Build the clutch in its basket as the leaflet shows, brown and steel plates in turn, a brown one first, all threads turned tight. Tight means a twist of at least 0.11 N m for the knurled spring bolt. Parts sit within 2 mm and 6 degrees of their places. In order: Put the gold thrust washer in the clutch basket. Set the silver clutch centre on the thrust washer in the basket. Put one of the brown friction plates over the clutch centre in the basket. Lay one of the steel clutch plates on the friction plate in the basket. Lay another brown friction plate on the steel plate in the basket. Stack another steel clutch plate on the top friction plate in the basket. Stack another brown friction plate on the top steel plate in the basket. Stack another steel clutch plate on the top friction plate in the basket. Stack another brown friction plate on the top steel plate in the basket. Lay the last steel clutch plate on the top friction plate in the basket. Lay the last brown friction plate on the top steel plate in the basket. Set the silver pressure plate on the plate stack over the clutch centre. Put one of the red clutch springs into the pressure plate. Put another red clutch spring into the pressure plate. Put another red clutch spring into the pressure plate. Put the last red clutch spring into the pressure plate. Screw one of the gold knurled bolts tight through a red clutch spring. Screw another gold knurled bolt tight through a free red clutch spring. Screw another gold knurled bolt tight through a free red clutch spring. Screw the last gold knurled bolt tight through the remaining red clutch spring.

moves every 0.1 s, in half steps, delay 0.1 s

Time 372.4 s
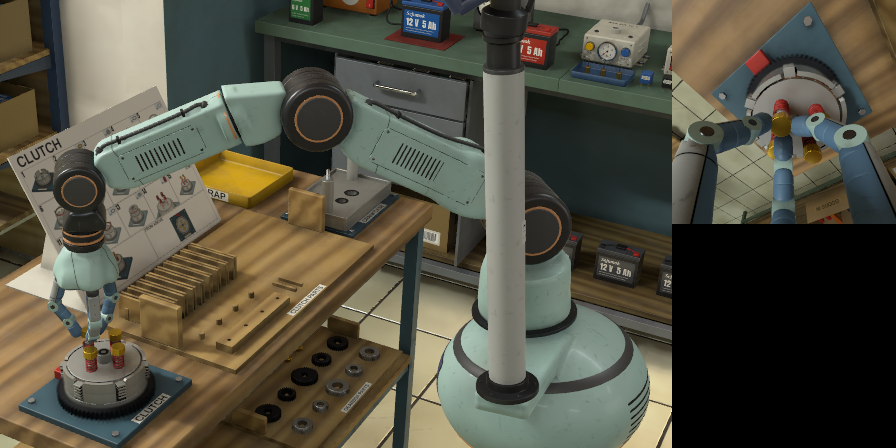C527 R413731611499600500599501489013t500480646i512508645m492504645e496644626

R500486500
R500478500
R500474500
R500484500
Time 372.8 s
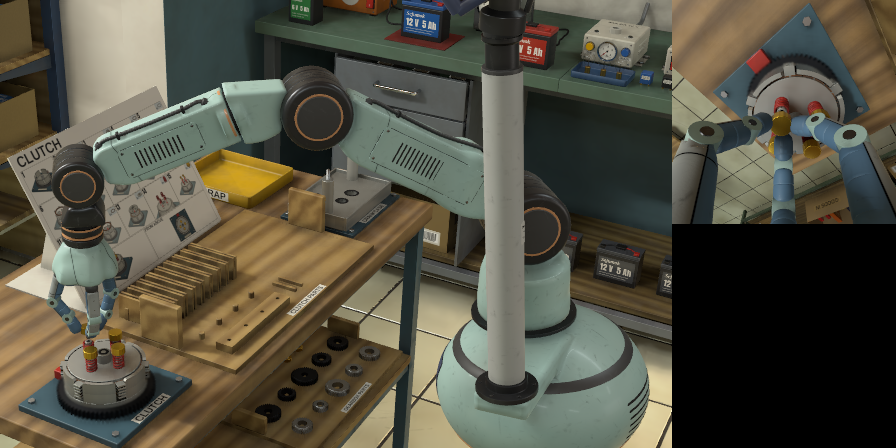C527 R413728611500600500599500489014t500480646i512508645m491504645e496643626

R500494500
hold
hold
hold
R500506502
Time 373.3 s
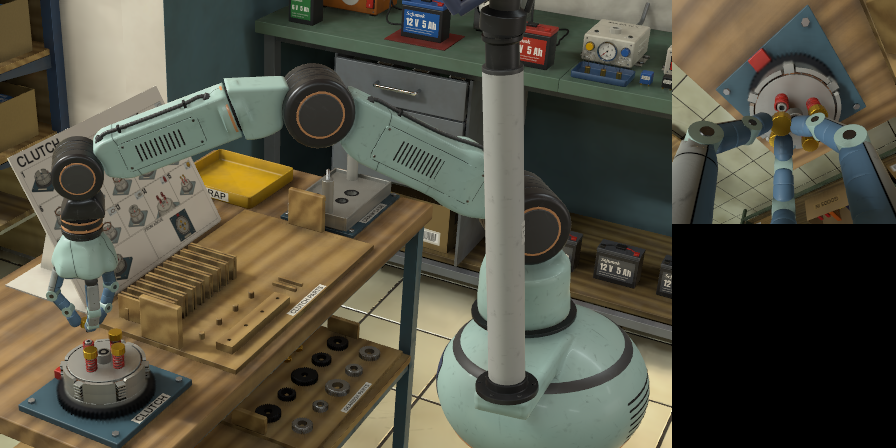C527 R413727611500600500599500489014t500480646i512508645m491504645e496642626

R500510502
R502514502
R502516502
R500514500
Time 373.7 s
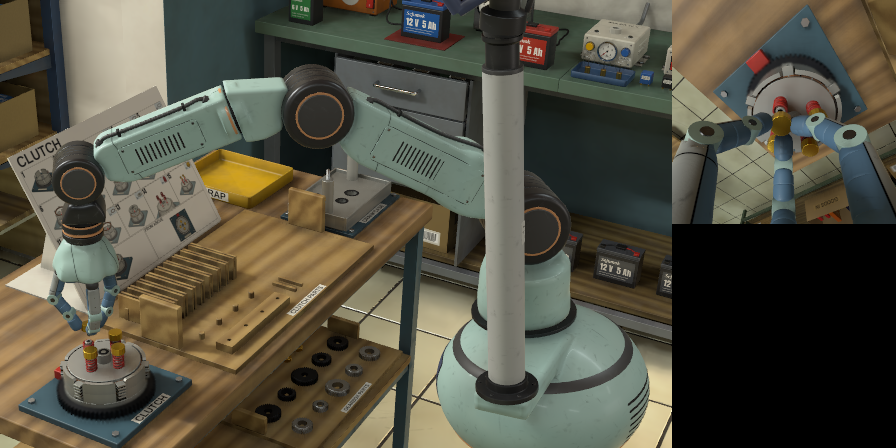C527 R413730611500600500599500489014t500480646i512508645m491504645e496643626

R500510498
R502506496
R502506496
R500508500
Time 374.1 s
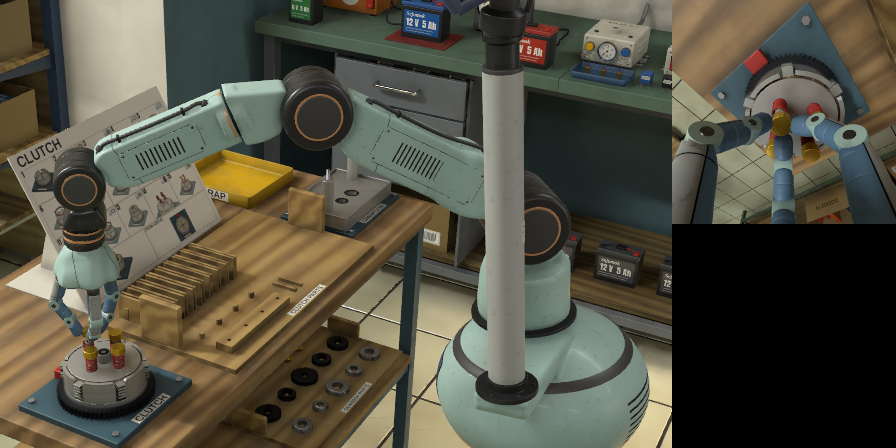C527 R414731611500600500599500489014t500480646i512508645m491504645e496643626

R500512502
R500512502
hold
hold
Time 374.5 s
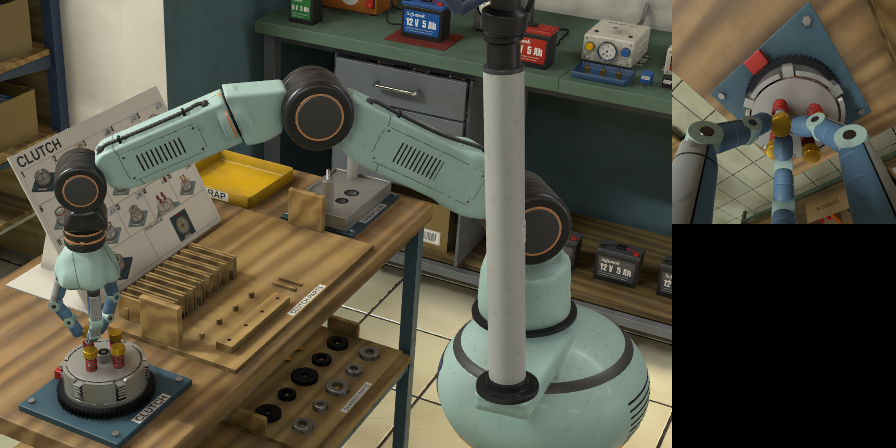C527 R413731611499600500599501489013t500480646i512508645m492504645e496643626

R500500500
R498488500
R498478500
R498474500
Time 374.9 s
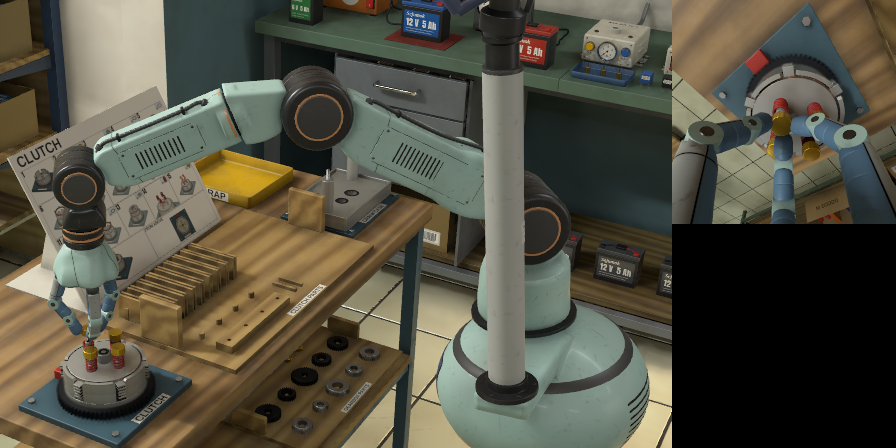C527 R413729611500600500599500489014t500480646i512508645m491504645e496643626

R498482500
hold
hold
hold
R500504500
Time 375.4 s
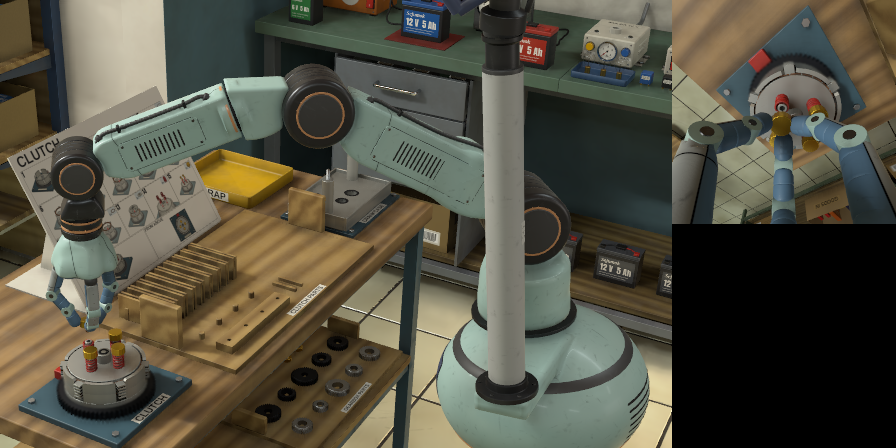C527 R413727611500600500599500489014t500480646i512508645m491504645e496643626

R498510500502500502500
R498516500
R498516500
R500514500
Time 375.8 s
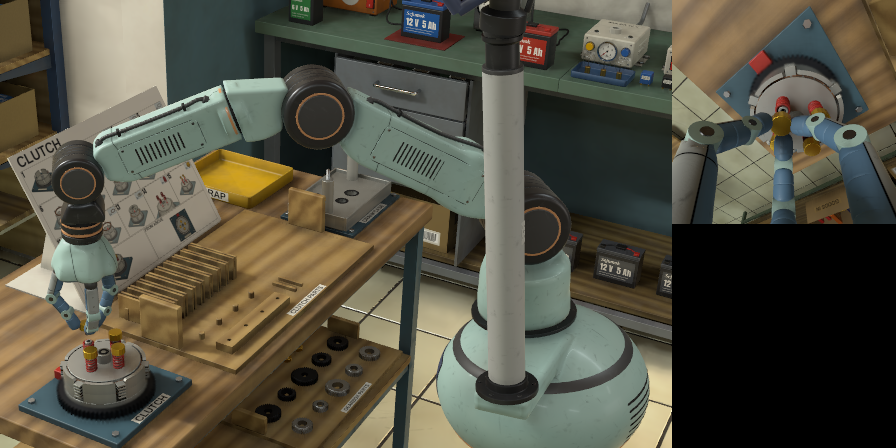C527 R413729611499600500599501489014t500480646i512508645m491504645e496643626

R500510498
R500506496
R500506496
R500508500
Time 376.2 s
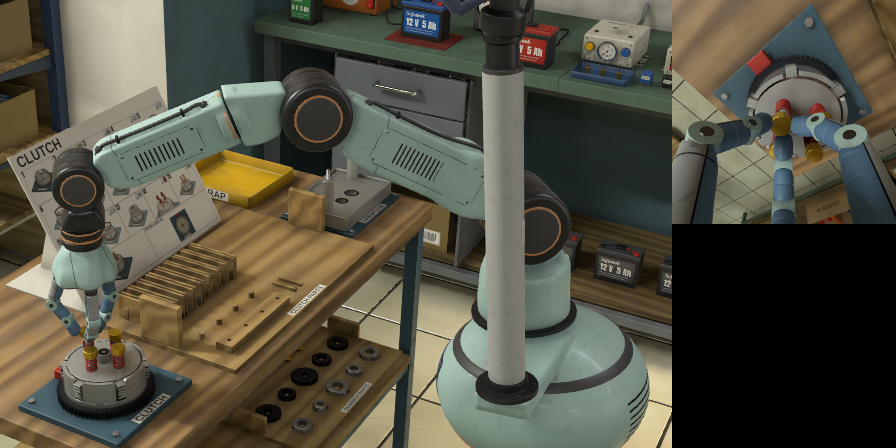C527 R413731610499600500599501489014t500480646i512508645m491504645e496644626

R500512502
hold
hold
R502500500
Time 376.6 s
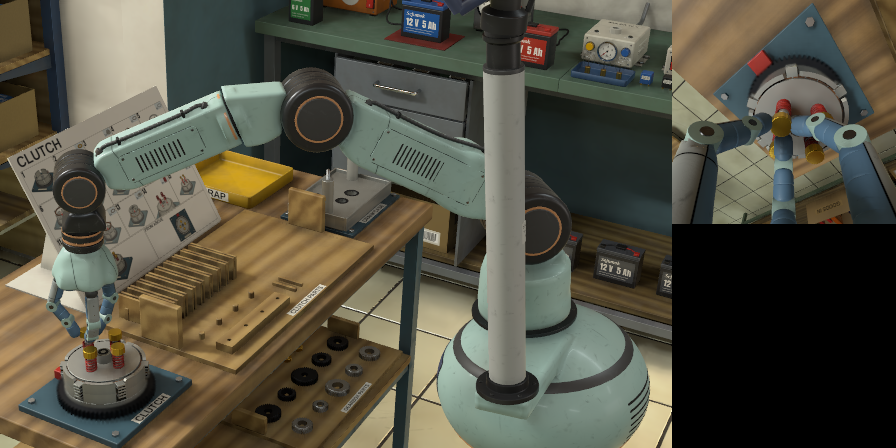C527 R413731611498600500599502489013t500480645i512508645m492504645e496644626

R502488502
R502478502
R502472502
R502482500
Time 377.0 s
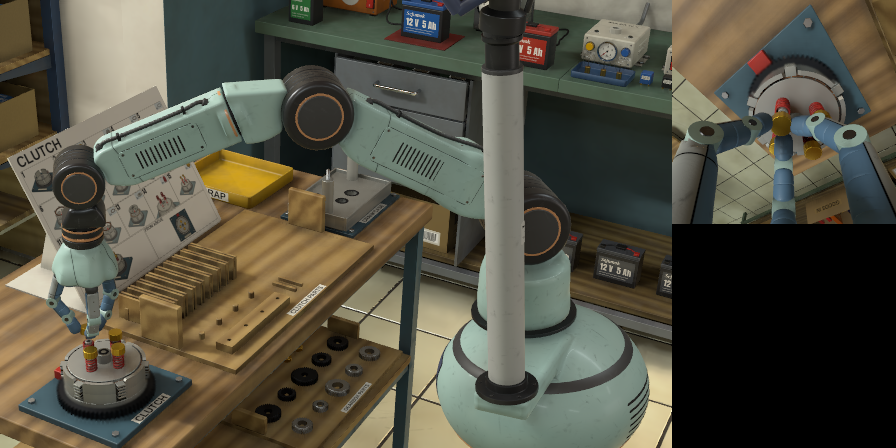C527 R413728611499600500599501489014t500480645i512508645m491504645e497642626

hold
hold
hold
R498504500
R498510500498500498500
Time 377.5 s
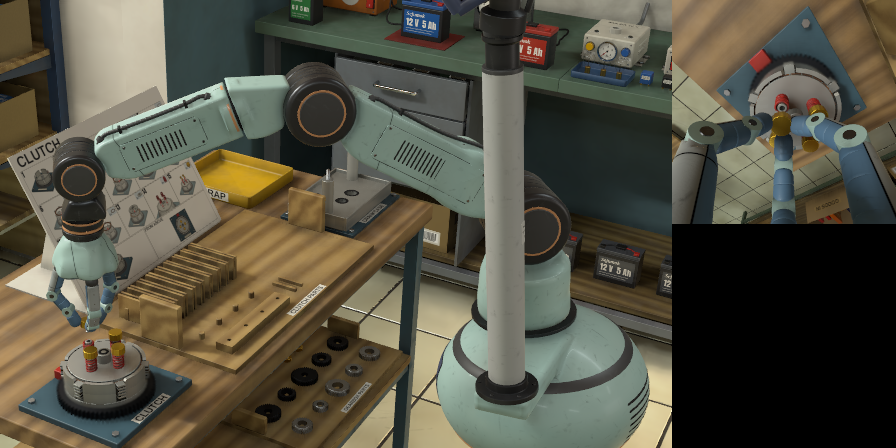C527 R413727611499600500599501489014t500480645i512508645m491504645e497642626

R500516500
R500518502
R500514498
R500510496
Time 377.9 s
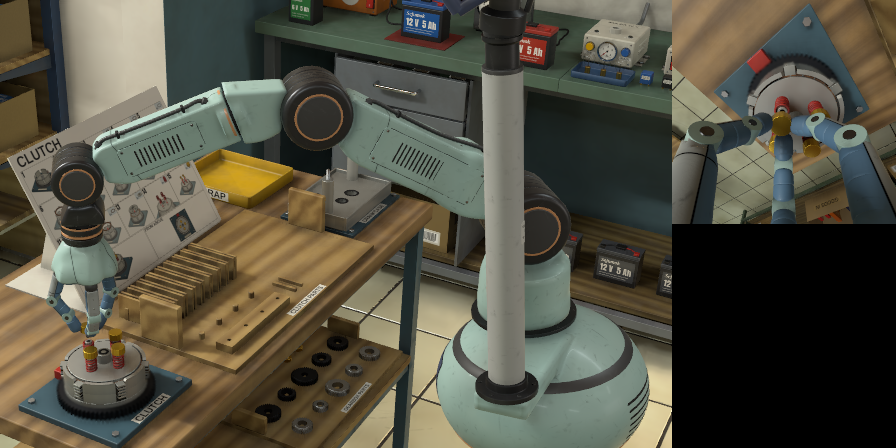C527 R413730611500600500599500489014t500480645i512508645m491504645e496644626

R502506496
R502506498
R500508500
R500512500
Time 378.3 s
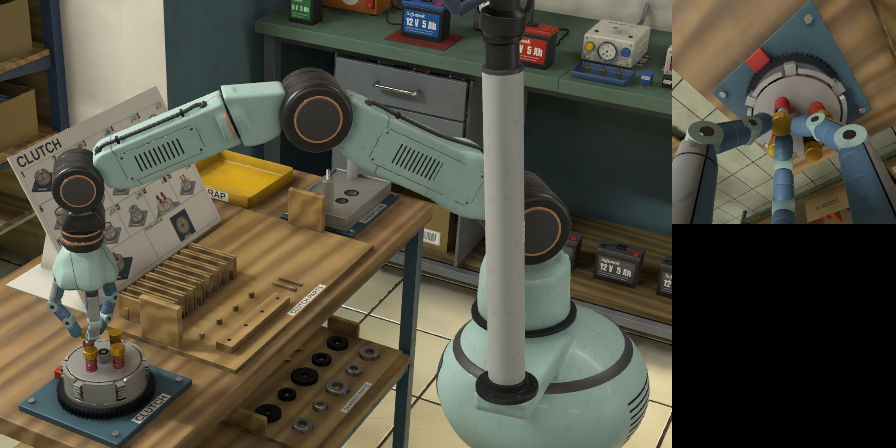C527 R413731610500600500599500489013t500480645i512508645m491504645e496644626

R500512500
hold
hold
R500500502
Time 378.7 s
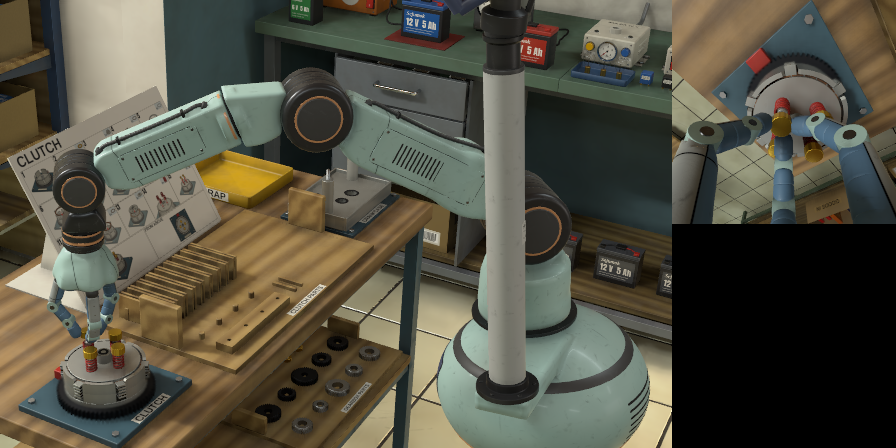C527 R413731610499600500599501489013t500480645i512508645m492504645e496644626

R500488502
R498478502
R500474502
R500484502
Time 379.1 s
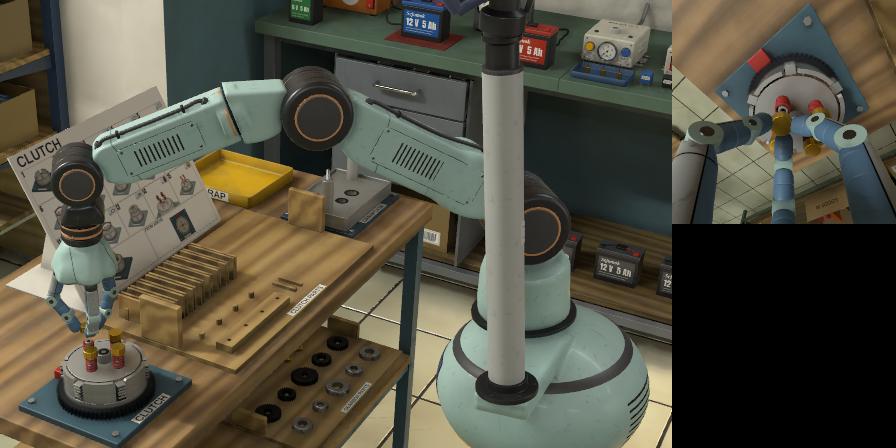C527 R413728611500600500599500489014t500480645i512508645m491504645e496643626

R500492502
hold
hold
hold
R500506502
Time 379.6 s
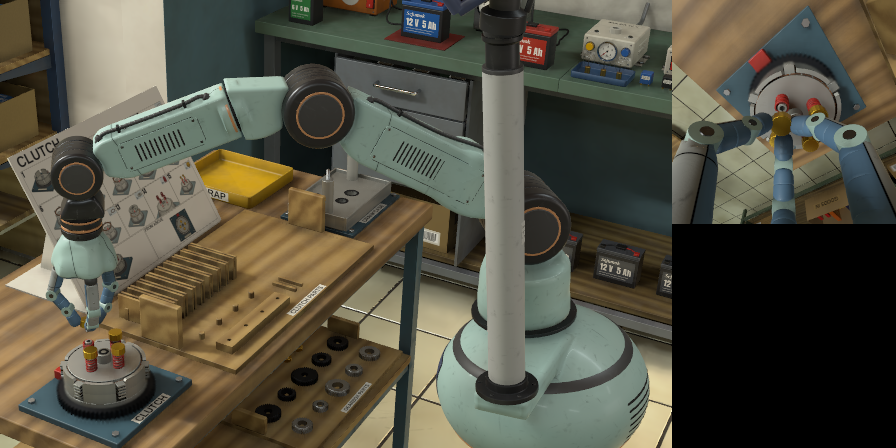C527 R413727611500600500599500489014t500480645i512508645m491504645e496643626

R498512502
R498516504502498500500
R500516504
R500514500500500500500
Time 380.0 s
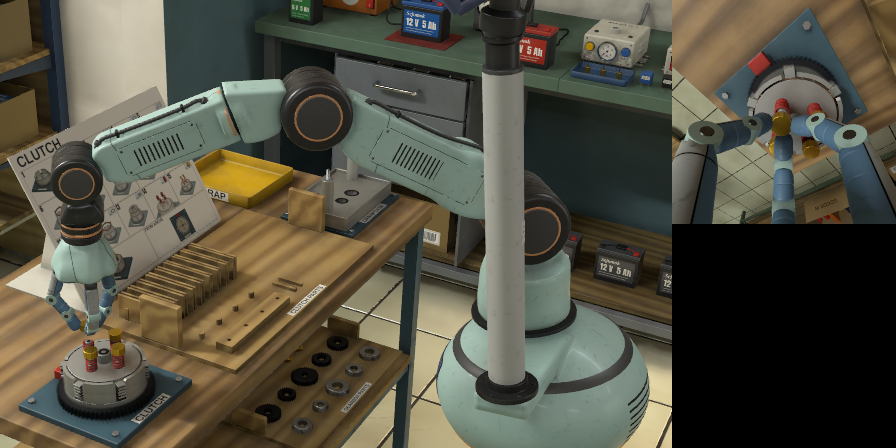C527 R413730612500600500599500490014t500480645i512508645m491504645e496644626

R500510496
R502506496
R502504498
R500508500
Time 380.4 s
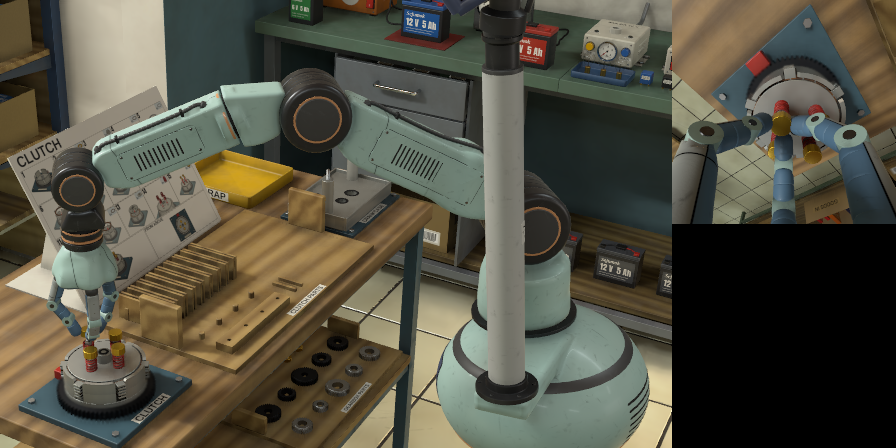C527 R413731611500600500599500490014t500480645i512508645m491504645e496644626

R500512500
hold
hold
R498500502
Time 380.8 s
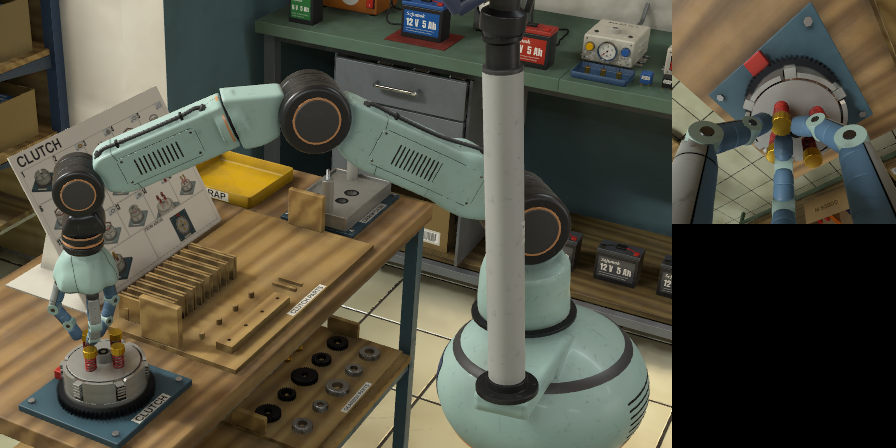C527 R413733611500600500599500490014t500480645i512508645m491505645e495645626

hold
R498500502500508500500
R498500502500548500500
R498502504500592500500
R498502504500614500500
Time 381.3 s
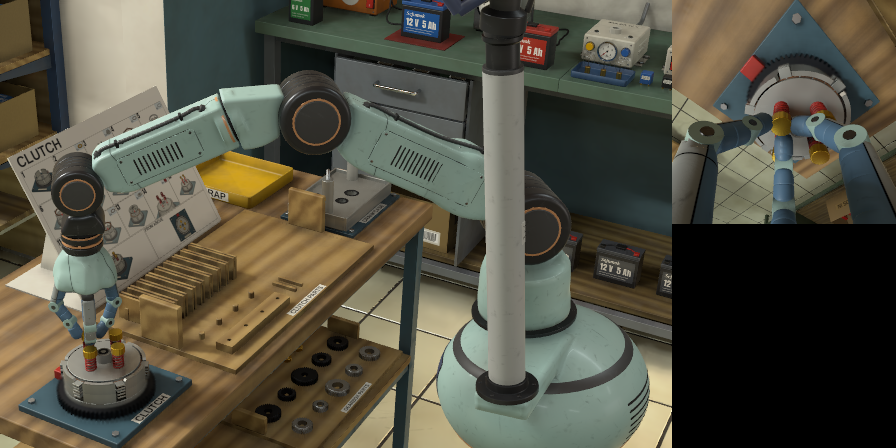C527 R413733611500600500590500456014t500480645i512508645m491505645e495645626

R498500506500618500500
R499502508500618500500
R501502508500618500500
R503502508498620500500
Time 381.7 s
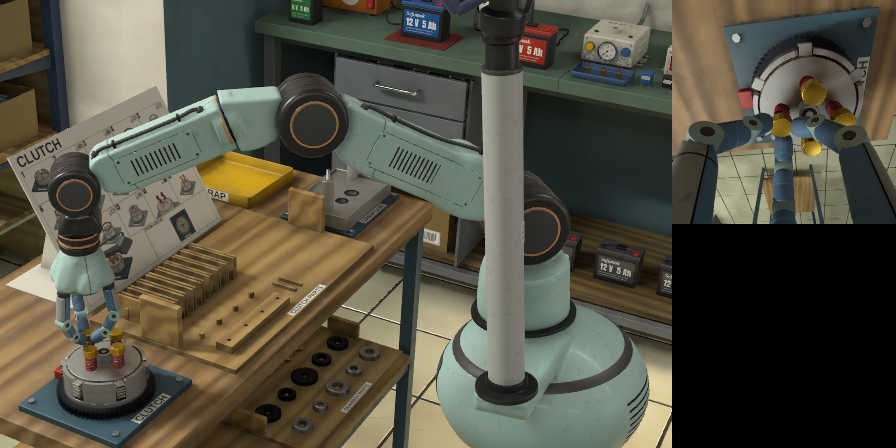C527 R411733611499600500524501403014t500481645i511509645m490505646e494646626

R504502506498622500500t501513494m503500498
R504502506500620498500
R506502504500618498500
R508502503500622500500
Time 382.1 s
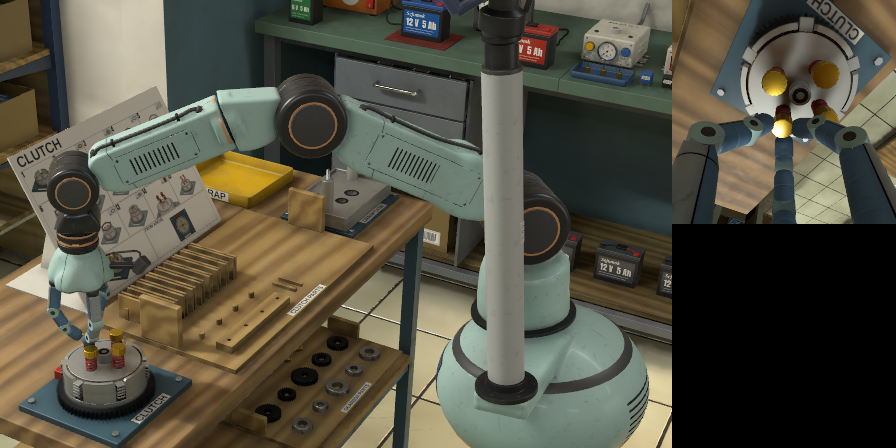C527 R411733612500600500439500421014t500481645i511510645m490506645e494646626

R508502501500620500500
R506502498498618498500
R506502496498620498500
R506504496500618500500
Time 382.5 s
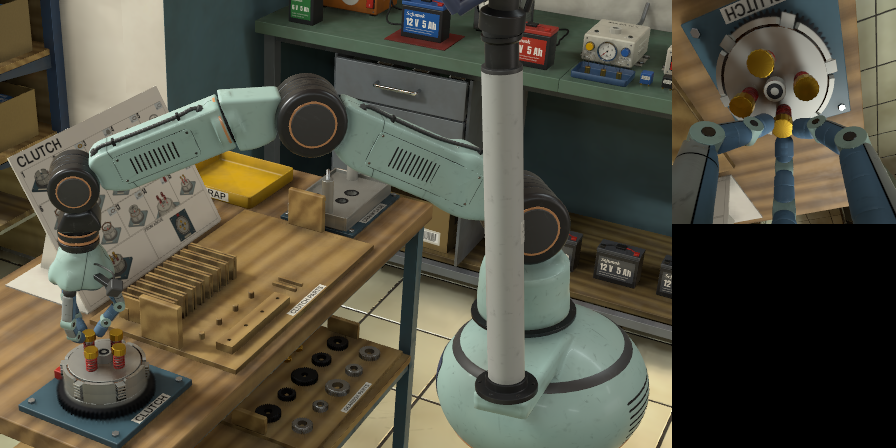C527 R411733613500600500400500498014t500481645i511510645m490506645e494646627

R504504496500618500500
R504502494500620500500
R502504494500618500500
R500504494500618500500
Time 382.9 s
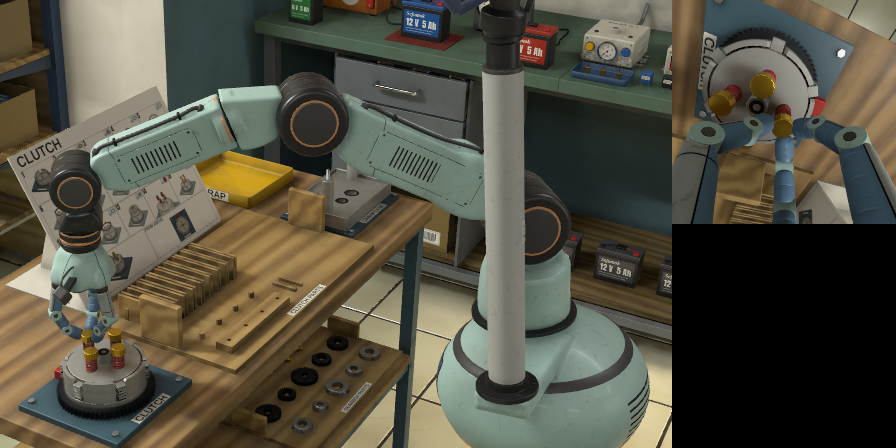C527 R412733613500600501434499575014t500481645i511510645m490506645e494646627

R500502496498620500500
R500502496498618500500
R498502496500620500500
R498502496500618500500
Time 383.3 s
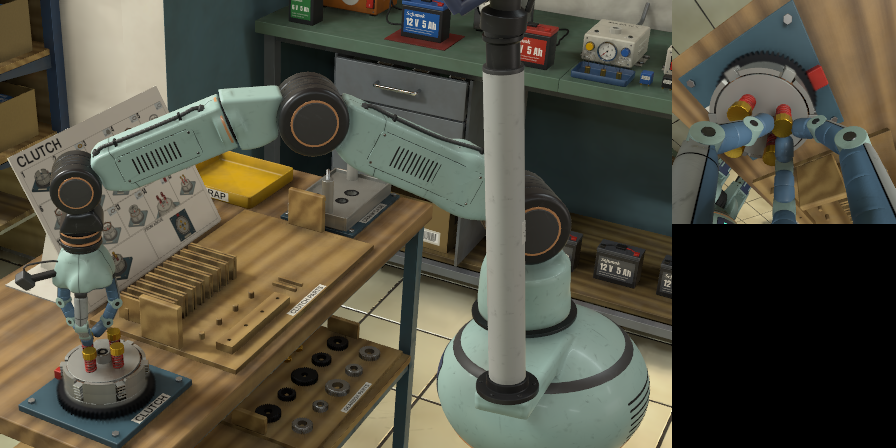C527 R412733613500600500517500598014t500481645i511510645m490506645e494646627

R498502496500620502500
R496502498500618502500
R496500500500612500500t501510496i491489494
R496500502500572500500t500503499i498495499m501500500
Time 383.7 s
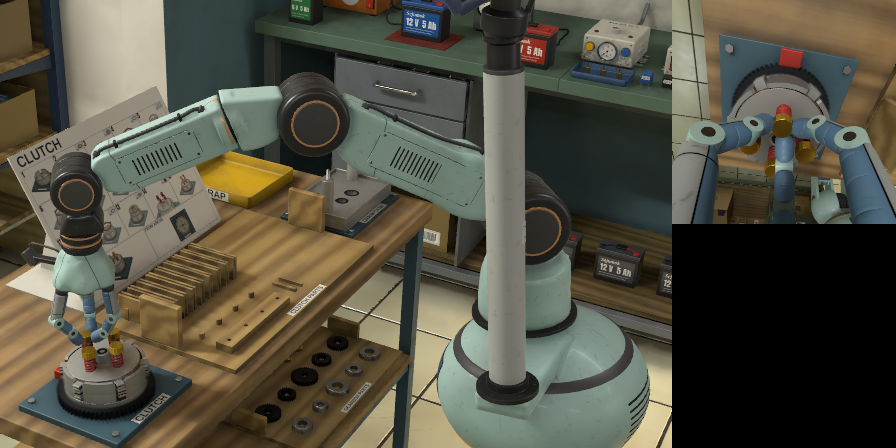C527 R412733612500600500586500551014t500481645i510510645m490506645e494646626

R498500502500522500500t500499500i501500500m499501500
R498496504500456500500t500498500i502500500m499501500
R498492502500406500500
R498494500500386500500
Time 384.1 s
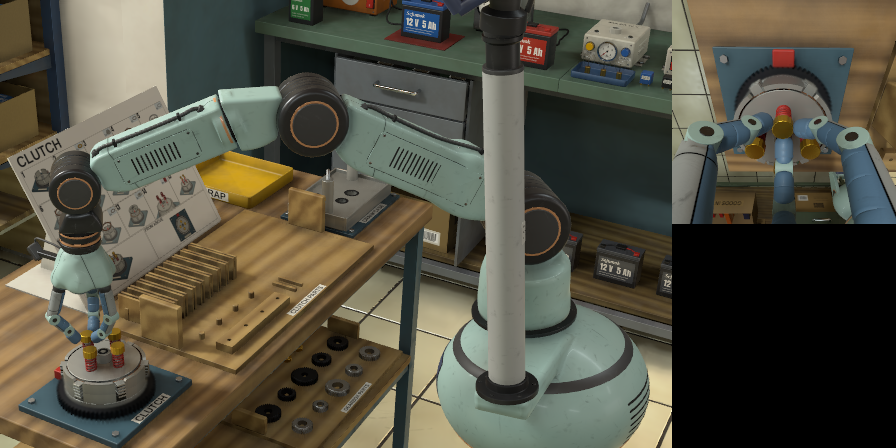C527 R412732612500600500572500570019t500479646i512512646m487508646e494646626

R500498500500382500500t500503500
R500500500500382500500
R498500500500380500500i500498500m503499499
R498500500500380498500m503499498
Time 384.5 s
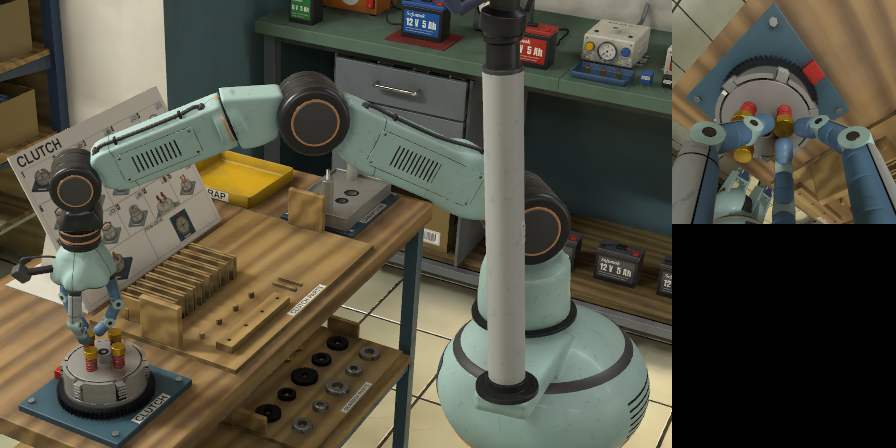C527 R412732612500600500491500600018t500482646i512512646m486507646e495645626

R500500500500380498500m504499498
R500502500500380500500
R500502498500380500500m504500498
R500502498500382500500i500498499
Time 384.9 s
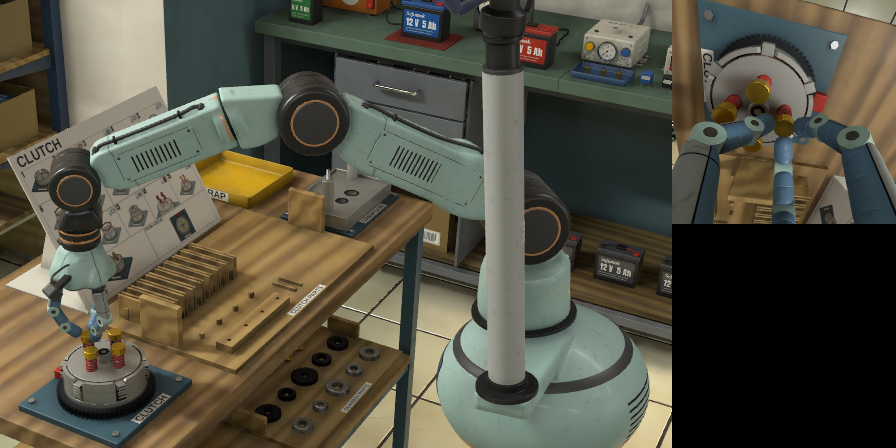C527 R412732612500600500417500555017t500482646i512512646m488506645e495645626

R500502498500380498500
R500502498500380498500
R500502498500380500500m504501499
R502502498500380500500
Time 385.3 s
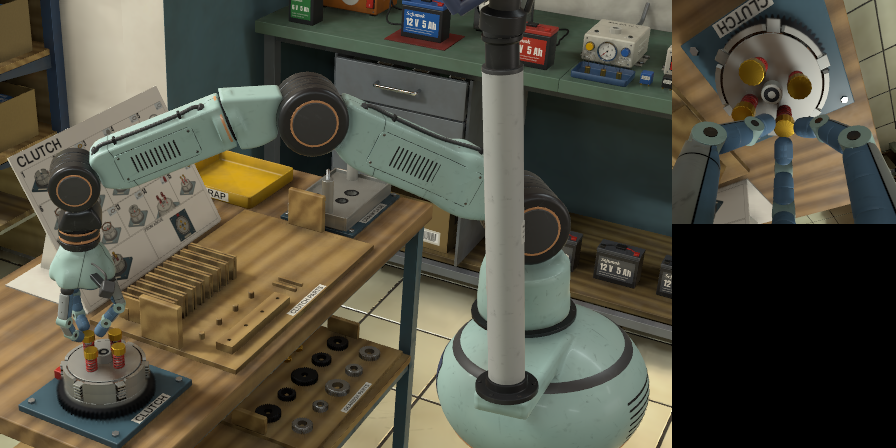C527 R412732612500600500405500470017t500482646i513512645m488507644e495646627

R502502498500380498500
R502502498500382498500
R502502500500380498500i499497500
R502502500502382500500m504501500
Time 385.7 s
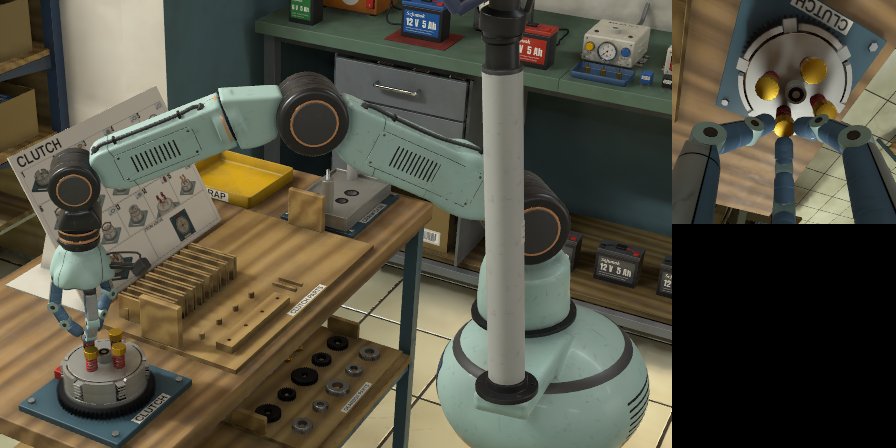C527 R412732612500600500464500407017t500482646i513511645m488507645e495646627

R502502500502380500500
R502502500500380498500m505500499
R502504500500380498500i499498499
R502508502500380500500
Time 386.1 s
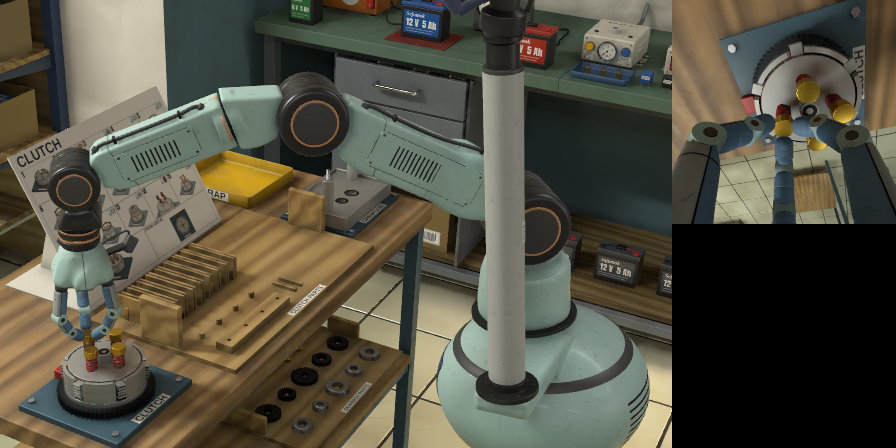C527 R412732612500600500550500414016t500482646i513510646m488507645e495646626

R502510502502388500500t500503501i502498501m500502501
R502508502502432498500t500500501i500497500m501500500
R500508502500482498500t500503499i495495498m505497498
R500508502500544500500t500504497i493495496m507496496
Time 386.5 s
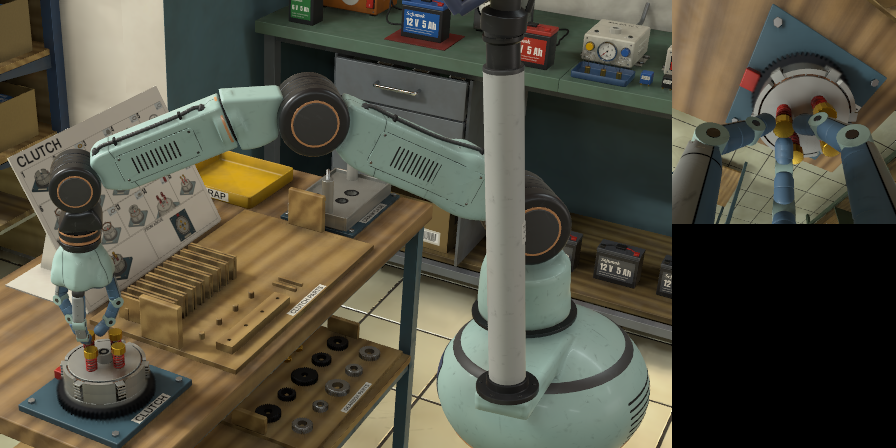C527 R412732612500600500587500451017t500482647i514509646m487507646e494646626

R500508502500594500500t500506497i492495496m508495496
R502506502500616500500t500506497i491496496m509495496
R500506502500620500500t500507497i490496496m509494496
R500506502500624500500t500508497i489495495m511494495
